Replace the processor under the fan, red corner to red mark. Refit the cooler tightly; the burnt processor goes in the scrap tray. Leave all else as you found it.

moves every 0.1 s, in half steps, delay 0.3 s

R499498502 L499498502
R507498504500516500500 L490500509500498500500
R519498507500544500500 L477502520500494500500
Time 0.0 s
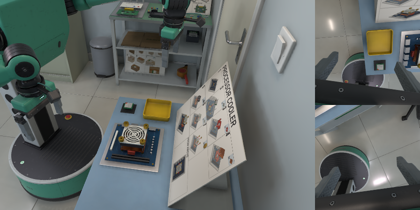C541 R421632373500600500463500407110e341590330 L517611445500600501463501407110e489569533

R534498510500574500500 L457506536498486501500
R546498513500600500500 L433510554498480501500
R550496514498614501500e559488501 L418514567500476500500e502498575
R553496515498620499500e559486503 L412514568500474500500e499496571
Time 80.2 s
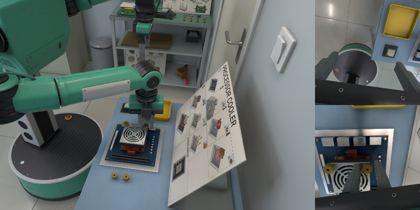C541 R496653394500600500600500493027e412589354 L493616463500600500488500401110e489569556

hold
R498498501500504500500
hold
R498498501500492500482
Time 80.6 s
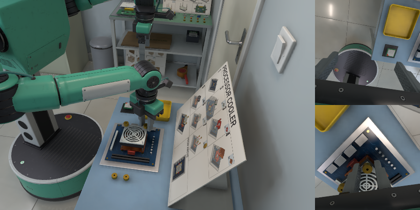C541 R496653394500600500576500435027e412588354 L493616464500600500488500401110e489569556

R497500503500452500500
R498500501500408500500e502502501
R498500501500384500500
R498500501498382501500
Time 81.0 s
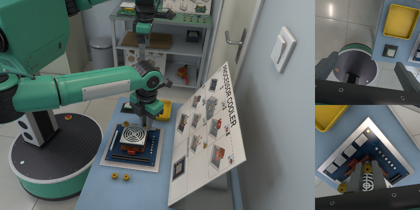C541 R496653394500600500579500439016e412588354 L493616464500600500488500401110e489569556

R498500501498382501500
R498500501499380502500
R498500501501380502500
R499500502501380502500
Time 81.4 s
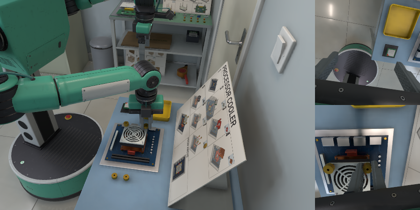C541 R495653394500600500599500514016e412589354 L493616464500600501488500401110e489568556

R499500502500380500500
R499500502500380500500
R499500502498380501500e503502503
R499500502498382501500
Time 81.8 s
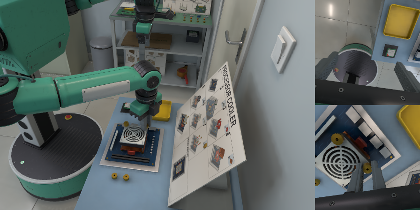C541 R495653394500600500553500585016e412590354 L493616464500600500488500401110e489568556

R499500502498382501500
R499500502499382502500
R499500502499380502500
R499500502501380502500
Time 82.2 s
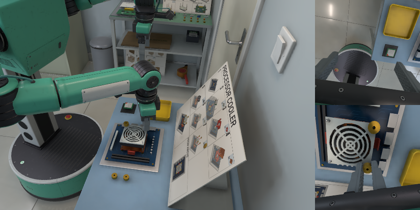C541 R495653394500600500471500596016e412590354 L493616463500600500488500401110e489569556

R499500502500380500500e503498503
R499500502500380500500
R499500502501380502500
R499498502501380502500
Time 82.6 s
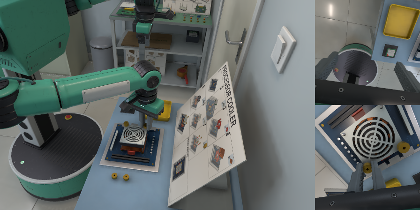C541 R495653394500600500409500540016e412592354 L493616463500600500488500401110e489568556

R499498502499380502500
R499498502498380501500
R499498502498380501500
R497498503501380502500e506498505
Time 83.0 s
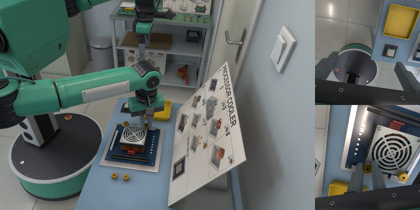C541 R496653394500600500410500457016e412591354 L493616463500600500488500401110e489569556

R497498503499380502500
R497500503498388501500
R497500503498428501500
R497500503500472500500
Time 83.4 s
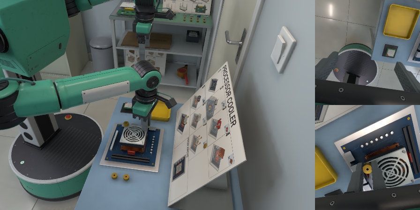C541 R496653394500600500474500403016e412592354 L493616463500600500488500401110e489569556

hold
hold
R498498501500500500500
hold
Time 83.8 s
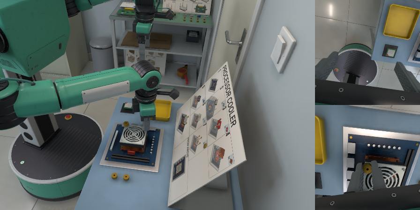C541 R496653394500600500517500401016e412592354 L493616463500600500488500401110e489569556

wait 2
R499498502500550500511
R497498503500596500500
R497498503500618500500
R498498501500620500500
R500498500501620498500
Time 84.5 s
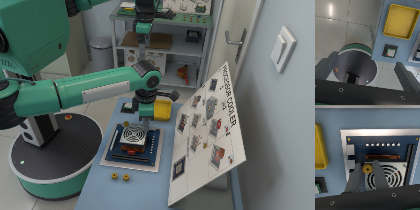C541 R496653394500600500494500400027e412592354 L493616463500600500488500401110e489569556

R498498501501620498500e502498501
R498498501499620498500
R498498501499620498500
R498500501501618498500e503496503
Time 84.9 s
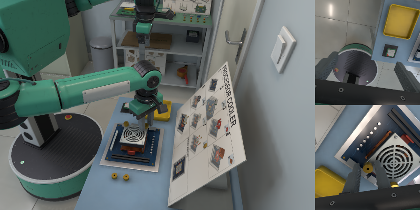C541 R496653394500600500421500439027e412592354 L493616464500600500488500401110e489569556

R498498501501618498500
R498496501500620500500
R498496501502618499500
R498498501501618498500
